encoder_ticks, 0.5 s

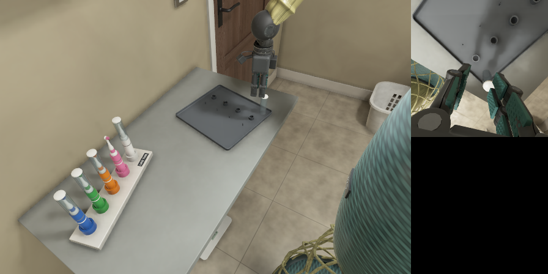R joints 159 44 -4 131 -68 -41 27, 518 -405 144, 0 1 -100, 19 -98 -1, 41. Torso joints 663. Base. Camera 291 367 724, 37 -59 -72, -88 -46 -7
3854,2547,2002,3537,1271,1578,2358,41,663,0,0,2048

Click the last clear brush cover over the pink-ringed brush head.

3862,2569,1948,3537,1233,1591,2343,41,663,0,0,2048
